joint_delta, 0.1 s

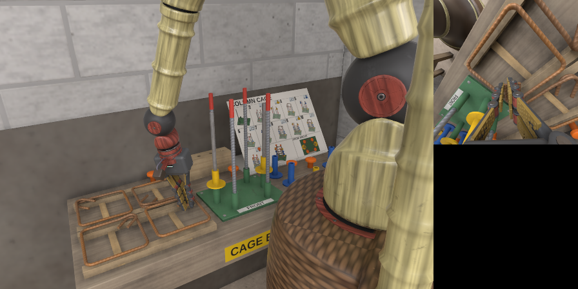R joints 1 21 48 87 -30 28 96, 537 -74 49, -2 -23 -97, 94 33 -10, 7. Torso joints 222. Base. Camera -25 481 518, 58 -74 -35, -80 -60 -5

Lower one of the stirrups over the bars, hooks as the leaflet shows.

R502470483527524515459493 B500500500
